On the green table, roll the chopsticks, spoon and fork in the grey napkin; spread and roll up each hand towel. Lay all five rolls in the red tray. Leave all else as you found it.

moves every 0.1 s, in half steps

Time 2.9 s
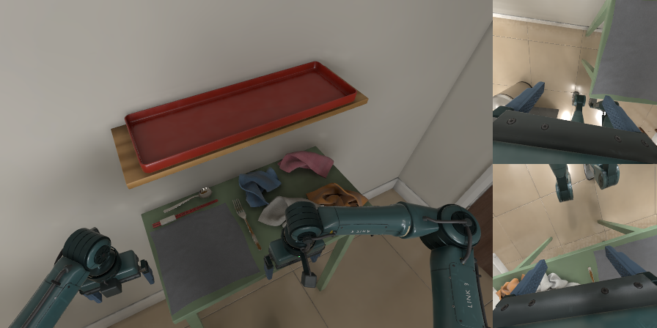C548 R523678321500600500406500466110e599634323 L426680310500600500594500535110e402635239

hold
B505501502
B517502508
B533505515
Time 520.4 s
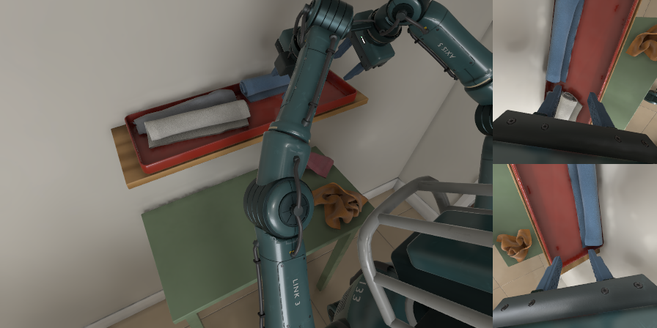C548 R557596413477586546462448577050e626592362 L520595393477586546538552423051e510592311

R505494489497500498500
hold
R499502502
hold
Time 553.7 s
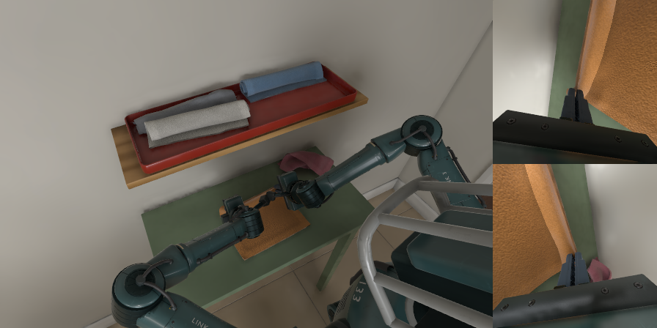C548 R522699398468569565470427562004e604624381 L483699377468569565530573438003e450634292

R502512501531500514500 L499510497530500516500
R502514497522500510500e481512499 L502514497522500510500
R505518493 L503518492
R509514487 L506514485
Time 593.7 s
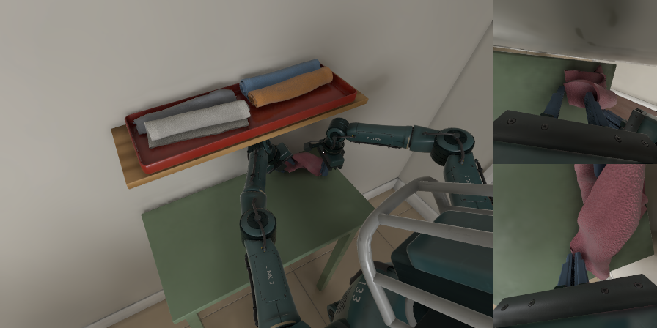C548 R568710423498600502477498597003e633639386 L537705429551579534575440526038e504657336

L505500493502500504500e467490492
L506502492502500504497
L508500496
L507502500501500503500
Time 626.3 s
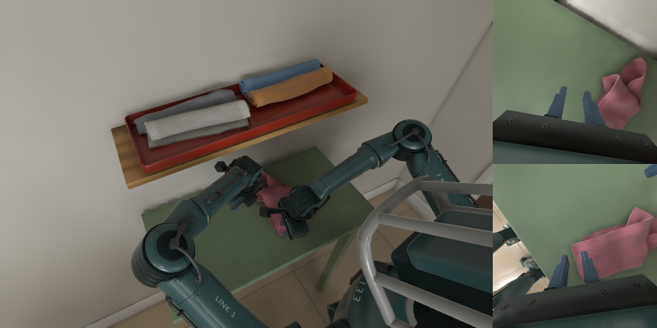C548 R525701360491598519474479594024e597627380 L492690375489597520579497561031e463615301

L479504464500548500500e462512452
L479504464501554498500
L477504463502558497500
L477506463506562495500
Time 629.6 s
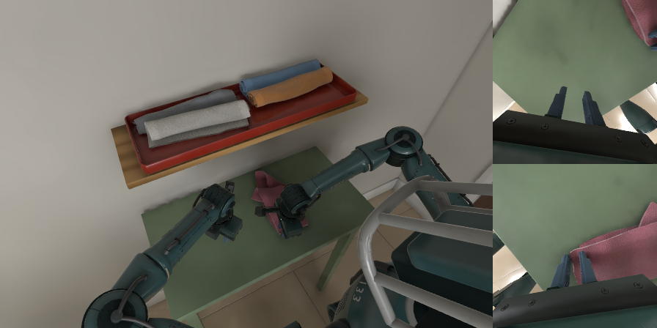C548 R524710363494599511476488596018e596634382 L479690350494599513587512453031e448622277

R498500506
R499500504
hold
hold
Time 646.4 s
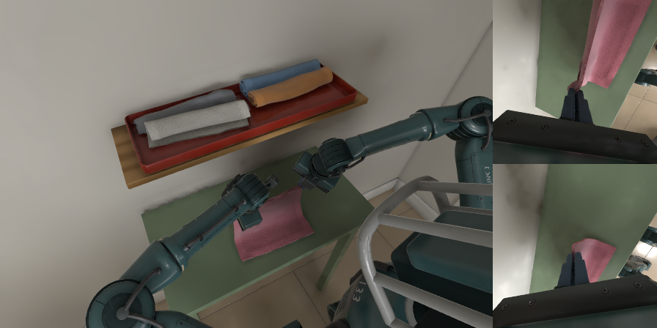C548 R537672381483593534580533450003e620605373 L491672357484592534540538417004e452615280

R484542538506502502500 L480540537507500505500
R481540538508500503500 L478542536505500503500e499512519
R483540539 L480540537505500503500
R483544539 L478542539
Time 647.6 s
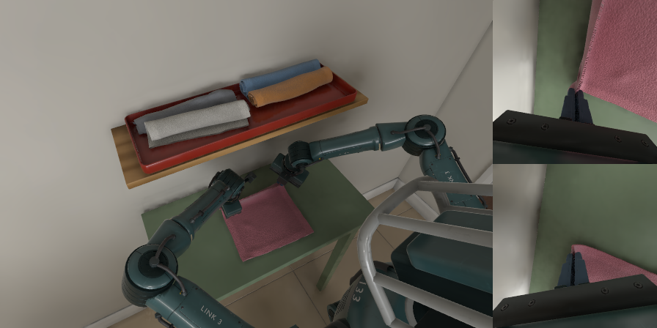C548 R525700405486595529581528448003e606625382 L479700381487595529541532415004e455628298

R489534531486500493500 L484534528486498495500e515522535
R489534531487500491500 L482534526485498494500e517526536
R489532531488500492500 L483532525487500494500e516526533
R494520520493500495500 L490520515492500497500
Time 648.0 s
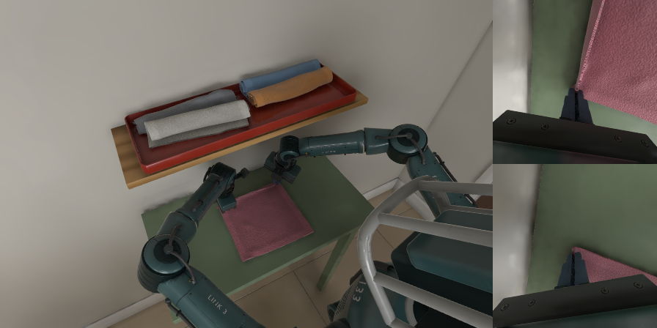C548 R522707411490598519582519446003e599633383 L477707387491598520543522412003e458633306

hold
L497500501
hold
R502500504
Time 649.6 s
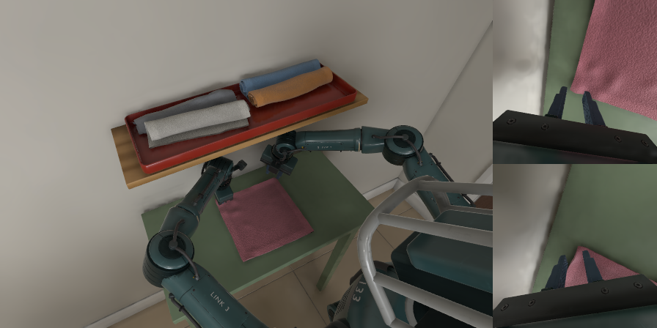C548 R520701416489597523588520458030e597633382 L474701392489597523542526413030e460633308

R505484482503468492500 L510484485
R506496477500470493500 L510496482497500501500
R507494478500472493500 L510496482496500499500e498488492
R509494480500472493500 L511496481e497488491
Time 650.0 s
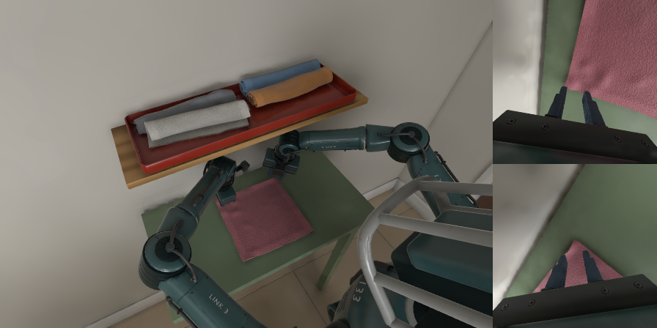C548 R521699411489597521597515479030e599631382 L477699388489597522542524413030e459631306

R507496478500470493500 L510496482498500499500e495490489
R507496478502470494500 L510496482497502498500
R506496480502470494500 L511496481
R506496480500470493500 L511496481
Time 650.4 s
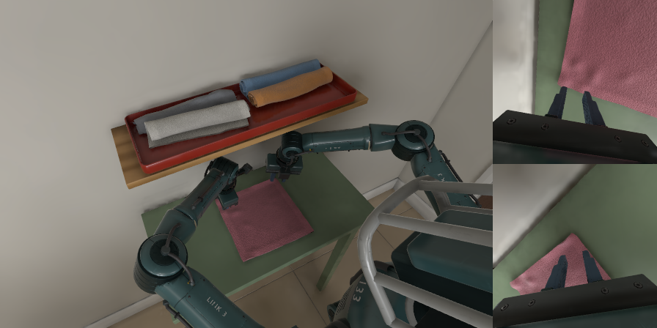C548 R523699407489597520599511502030e602630382 L479698384490597520542522412030e458629304

R507496478500470493500 L510494482498500499500
R507494478500470493500e507488497 L510494482497500498500
R507494478500472493500 L512496482
R507496478500472493500 L511496481497500501500
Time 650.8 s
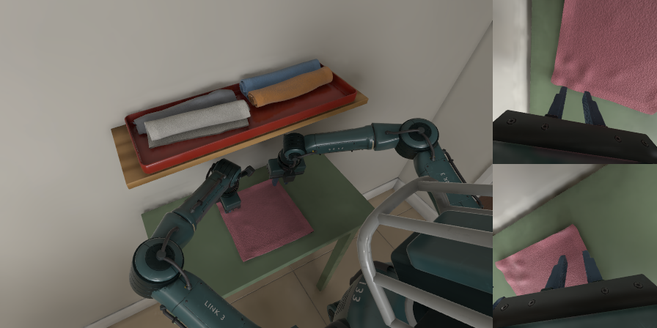C548 R524698402490598518597505523030e603628382 L481697380491598519542521412030e457629302

R507496478500470493500 L510496482496500499500
R507496478500470493500 L510496482
R507496478500470493500 L511496481498502499500
R507496478500470493500 L511494481498502499500
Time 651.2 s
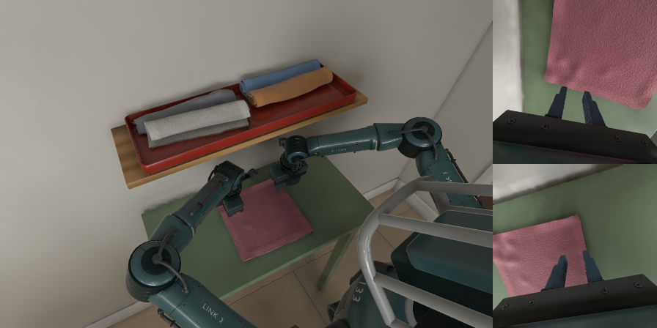C548 R526697397492598516589500545030e604627382 L483697376492598517541519411030e456628300

R506494480500472493500 L511494483497500498500
R506498480499470494500 L511498483497500498500e499490494
R506500480501466496500 L510502482
R508502481501466496500 L510502482497500498500
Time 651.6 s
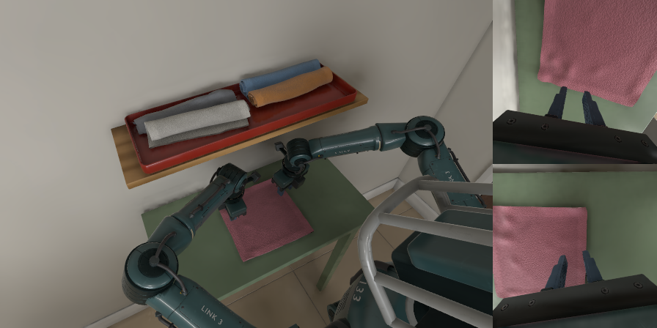C548 R528696393492599515576496565030e606626382 L485696372493599515542517411030e456626298

R508502481498466496500 L510502482
R508502481498466496500 L510502482496500499500
R506502480499466494500 L510502482496502499500
R506502480499466494500 L510502482497500498500
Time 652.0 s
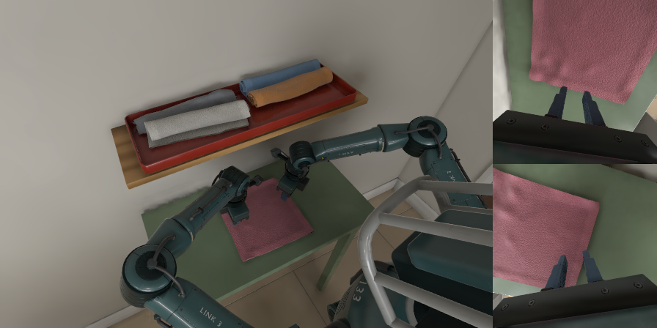C548 R529697389492599512557495582030e608627383 L487697368494599512541514410030e455626297

R506502480498466496500 L510502482497500498500
R509502480498466496500 L510500482
R509502480499466494500 L509500484497500498500
R506502480499466494500 L510502482
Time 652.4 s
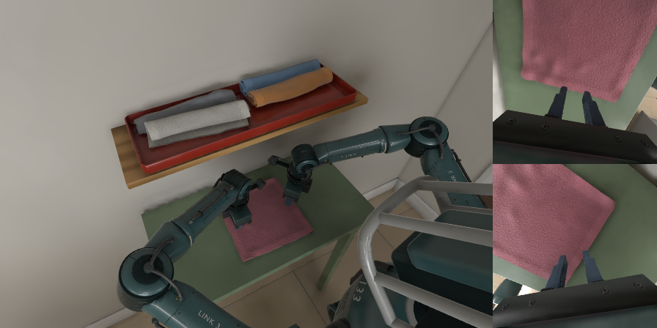C548 R531697384493599509534494594030e609628383 L489697364495599510542511410030e454626296

R506502480498466496500 L510502482497502498500
R506502480498466496500 L511502483
R508502481501466496500 L511502483496500499500
R508502481501466496500 L510502482
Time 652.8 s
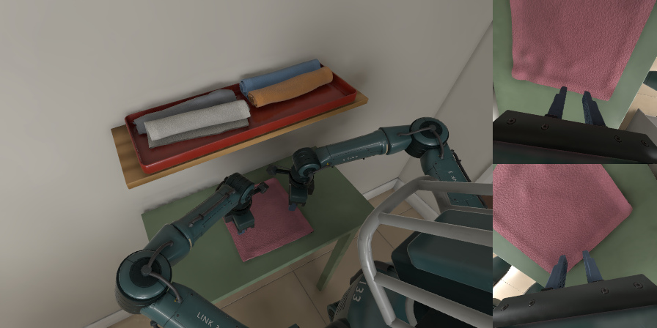C548 R532697380494600507508494599030e610628384 L492697361496600508541509409030e453626295

R508502481499468494500 L510502482497500498500e502492497
R506502480498468496500e498496499 L510500482497500498500e500494493
R506502480498466496500 L510502482e499498494
R508500481499466494500 L510502482497500498500
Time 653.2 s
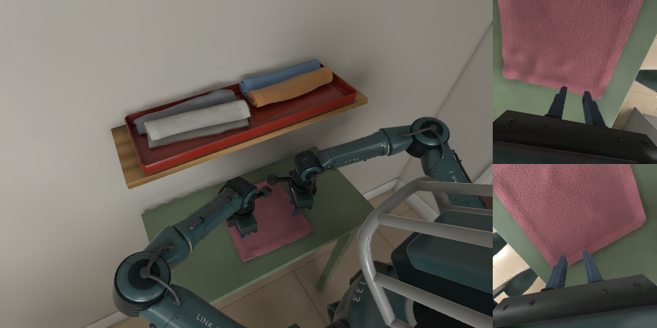C548 R534698376496600505483495598030e610628384 L494698357497600506541507409030e453625294

R506502480499466494500 L510502482
R506502480498466496500 L510502482497502498500
R508502481499468497500 L509502484
R505500489499480497500 L507500490
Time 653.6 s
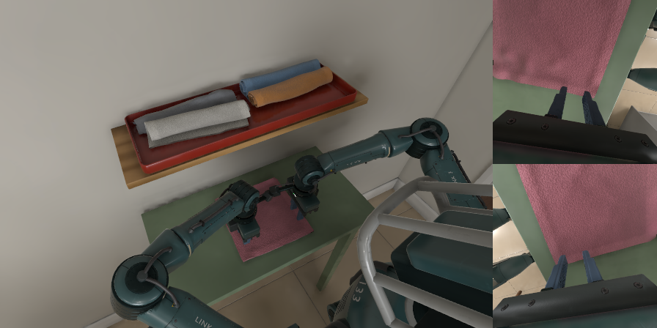C548 R535698372498600503462496592030e610629384 L495698354498600504540504409030e453625292

R501500496 L502500497498500499500
hold
hold
hold
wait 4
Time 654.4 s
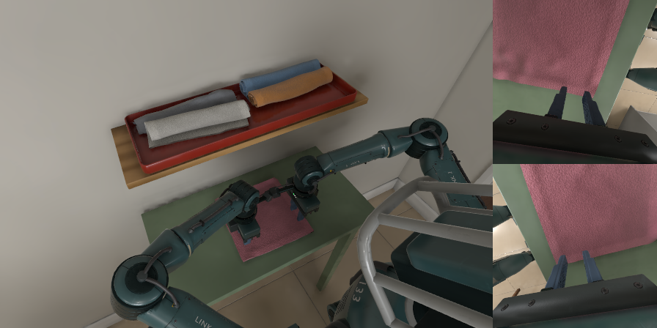C548 R535698372499600503459497591030e609629384 L496698353499600503540503409030e453626292

R506516495498500499500 L505516496497500501500
R510532490497498498500 L510532490496498499500
R512540486495498497500 L512540486497498498500
R512538486 L509538487497500498500
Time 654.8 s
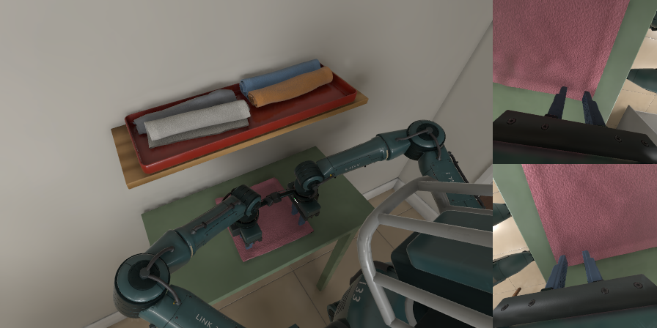C548 R537702370500600501459499591030e609632385 L497702352499600501541501409030e453628294

R507532493497500501500 L506530492
R504524498497500501500 L502522497e501504506
R500518500 L500518500e503502507
R500516500 L500516500
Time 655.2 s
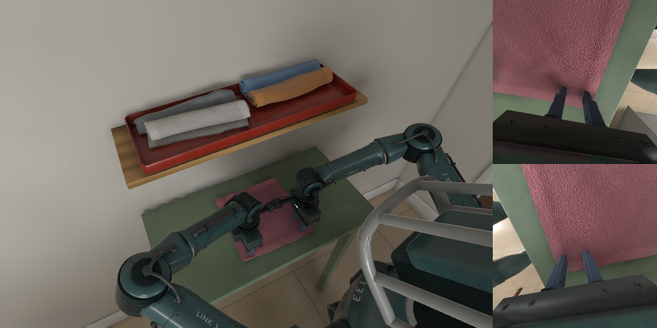C548 R538709369500600499458501591030e609635385 L498709350500600500541500409030e453630295

R500512500 L500512500
hold
hold
R500504500500500500495 L500506500498498499495
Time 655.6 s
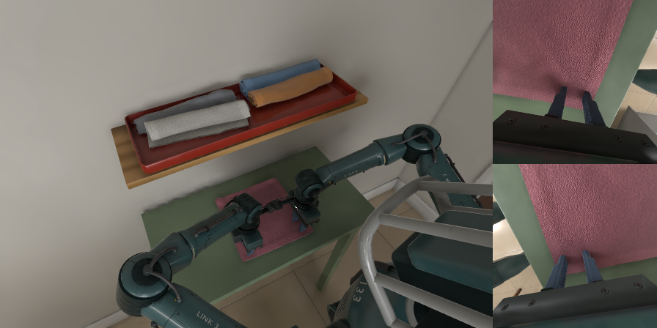C548 R538710369500600500458500591029e609635385 L498710350500600500541500409030e453630295

hold
R500504500498500499495 L500506500500500500495
hold
R502504501501500498495 L500506500500500500495
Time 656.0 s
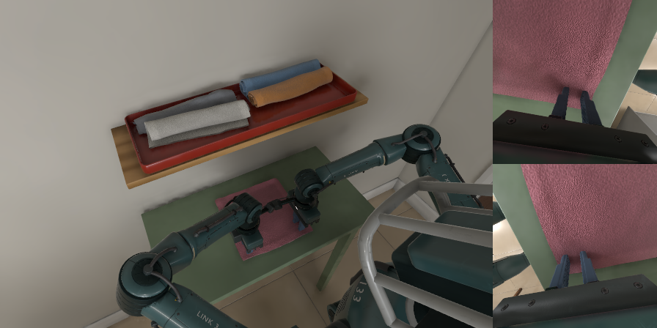C548 R538710369500600499459501591021e609635385 L498710351500600500541500409023e453630295

hold
R500504500500500500495 L498506499498500499495
hold
R500504500498500499496 L498506499500500500495
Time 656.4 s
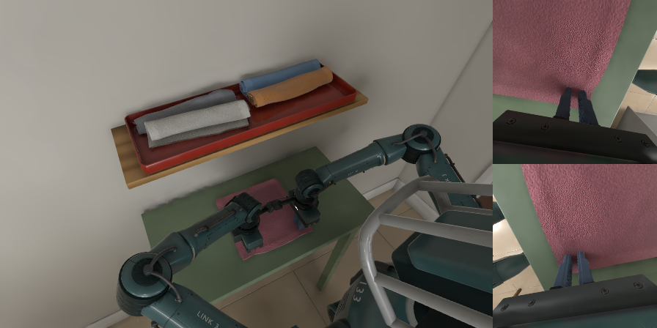C548 R538710369500600500459500591012e609635385 L498710351500600500541500409015e453630295

L498506499500500500500
R500504500500500500497 L498506499500500500497
hold
L501506498498500499497
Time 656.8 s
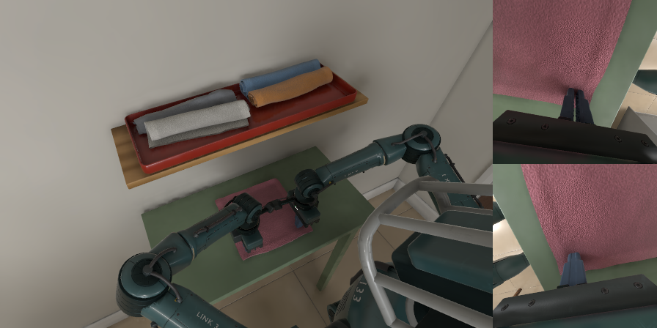C548 R538710369500600500459500591000e609635385 L498710351500600501541501409001e452630295

hold
hold
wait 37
R502492501 L498496503
R501484503500502500540 L497486505500502500540
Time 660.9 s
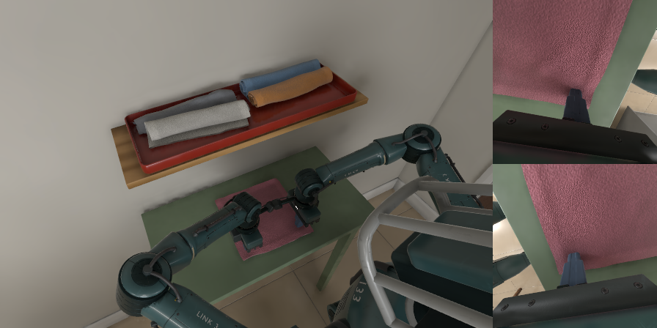C548 R538710369500600500459500591000e609635385 L498709351500600500541500409000e453630295

R499486502500502500540 L498488503500502500540
R500492500500500500540 L499494502500500500539
R500498500500500500534
hold
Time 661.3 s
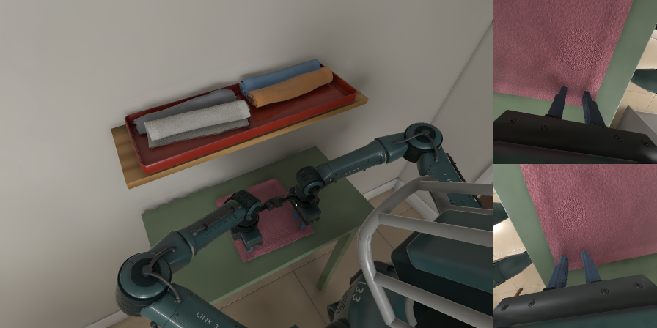C548 R538708369500600500459500591027e610634385 L497708351500600500541500409030e453630295

hold
hold
hold
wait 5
R500504500 L500504500
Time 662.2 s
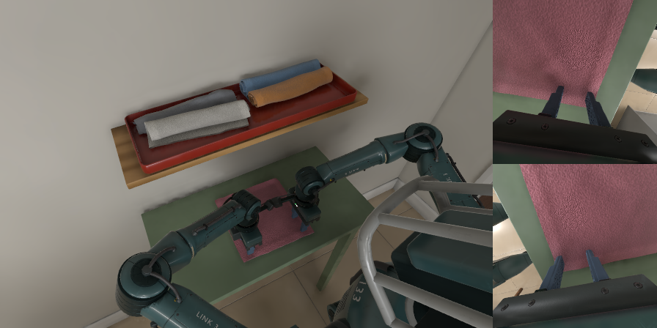C548 R538708369500600500459500591043e610634385 L498708351500600500541500409042e453630295

R500512500 L500510500
R500516500 L500514500
R500514500 L500514500
R500508500 L500508500
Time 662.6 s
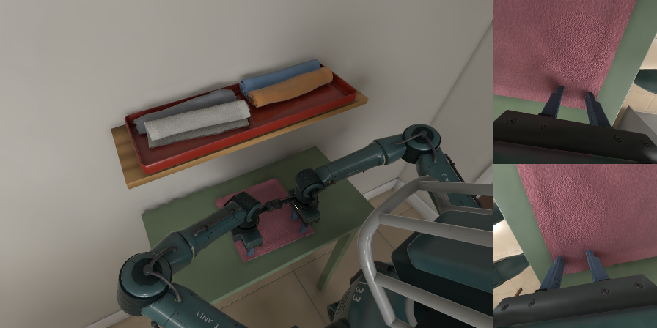C548 R538710369500600500459500591043e609635385 L498710351500600500541500409042e452631296

R500506500500500500497
R500506500498500499495 L500508500500500500495
hold
hold
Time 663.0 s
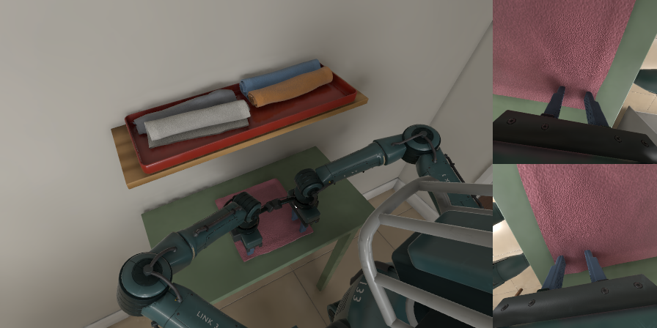C548 R538710369500600499459501591038e609636385 L498710351500600500541500409037e452631296

R500504500
R500504500500500500495 L500506500500500500496
hold
hold
hold
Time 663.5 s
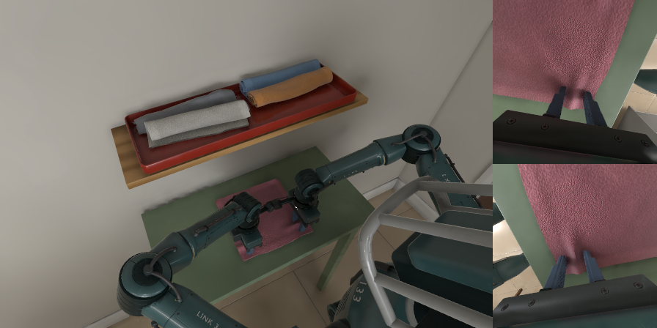C548 R538710369500600500459500591033e609636385 L498710351500600500541500409034e453631296

R500504500500500500496 L498508499498500499495
hold
hold
hold
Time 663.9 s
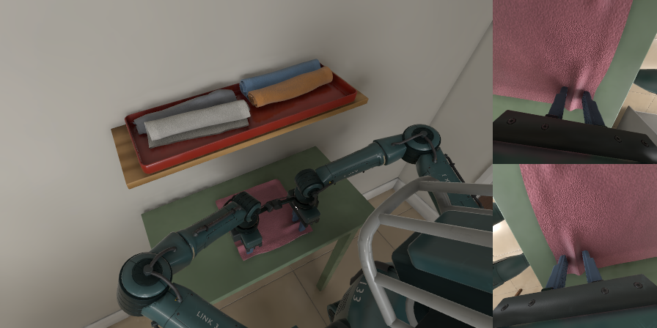C548 R538710369500600500459500591029e609635385 L498710351500600500541500409029e452631296

R500504500498500499495 L500506500500500500495
hold
hold
hold
R500504500500500500496 L498508499500500500496
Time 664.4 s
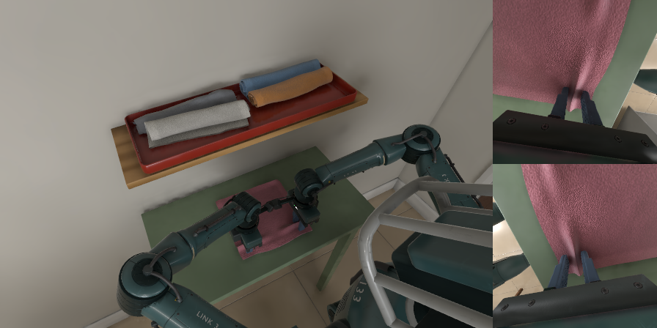C548 R538710369500600499459501591024e609636385 L498710351500600500541500409024e452631296

hold
hold
R500504500500500500495 L498506499500500500495
hold
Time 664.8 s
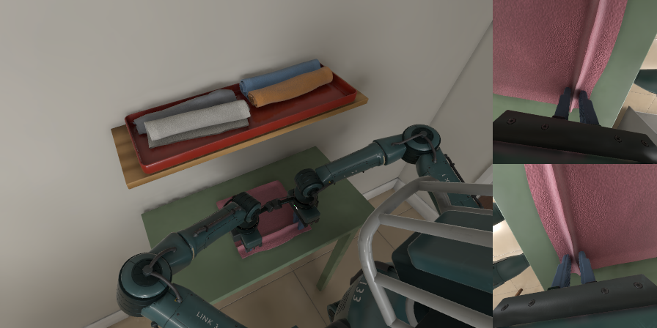C548 R538710369500600499459501591017e609636385 L498710351500600500541500409017e452631295

hold
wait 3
R500504500500500500495 L500508500497500501495
hold
L500506500500500500495
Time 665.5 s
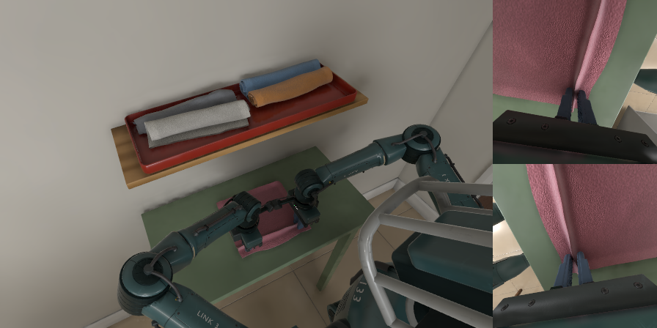C548 R538710369500600500459500591011e609635385 L498710351500600500541500409011e453631296

R502504501498500499497 L499506497500500500497
hold
R500504500501500498497 L498508499500500500497
hold
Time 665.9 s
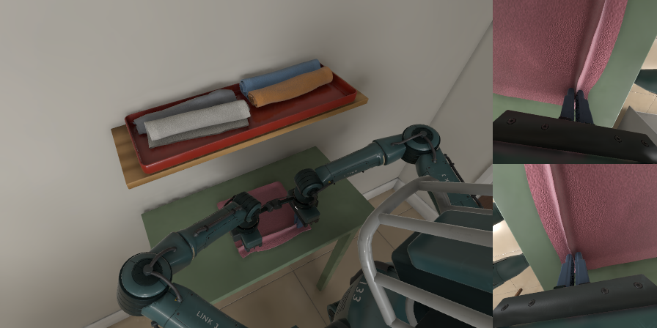C548 R538710369500600500459500591004e609635385 L497710351500600501541501409005e452631296

hold
hold
L499506497498500499497
hold
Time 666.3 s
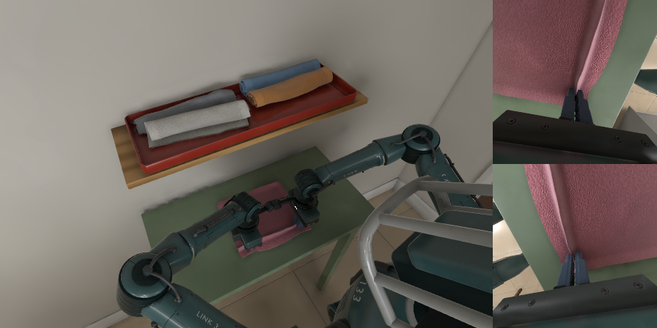C548 R538710369501600500459500591004e609635385 L497710351500600501541500409004e452631295

hold
R503486495502500501500 L503488492502500501504
R506466492505500503500 L506468487505500503500e500476486
R505452489507500505500 L507454486507500505500e501468481
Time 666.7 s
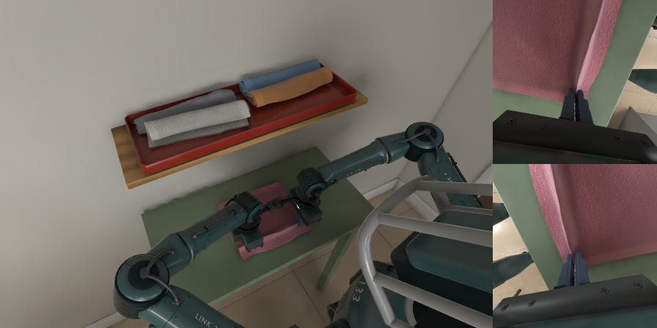C548 R538706368499600502459497591004e610633385 L498705350499600503541503409004e452629294

R504448491508500503500 L507450486505500503500e501472481
R505444489508500503500 L507444486508500503500e498472474
R507436486508498503500 L509436484509498504500e499468470
R509432484509498504500e515454486 L510430482509498504500e501468470
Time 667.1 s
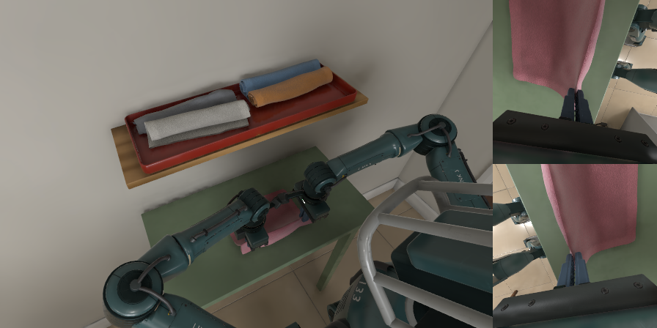C548 R540693365496600508459491591004e613626383 L500692346496600508541509409004e452622288

R507432483509498504500e514454483 L510430482508498503500e501470470
R507430483509498504500e513458485 L510430482508498503500e503470471
R509432484508498503500e513462485 L510432482507498505500e505470472
R507434486506500502500e513464485 L509434484507498505500e505472475
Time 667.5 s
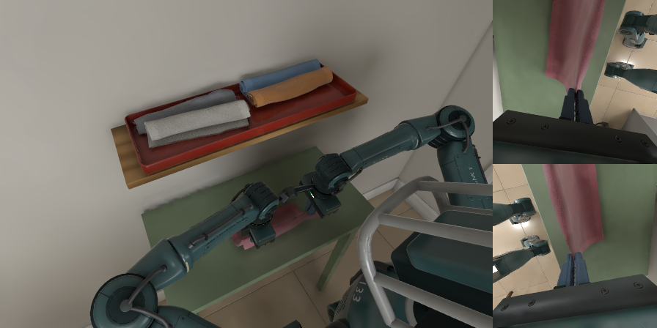C548 R541678362494599514458484589004e616616380 L502677342493599514542515411004e453616282

R506436487505500503500e511468483 L509436484506500502500e505476475
R506436487505498503500 L509436484504500501500e506476477
R506438487504498501500 L509436484503498502500e507476478
R506438487504498501500 L507436486503498502500e509476480
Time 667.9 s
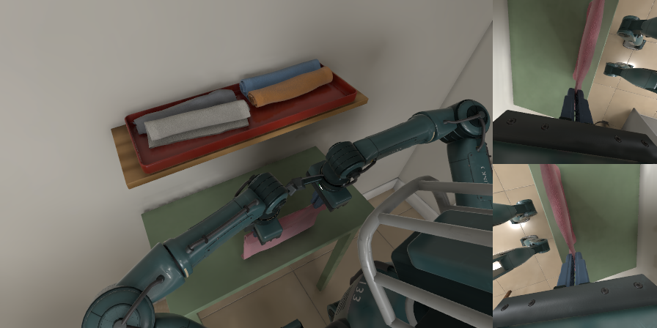C548 R543664359492598517457481588004e618609376 L504664338492598517543519412004e454610277

R505442489504498501500 L505442486503498502500
R503464492 L504464491
R499488497502500501500 L502488497502500501500
hold
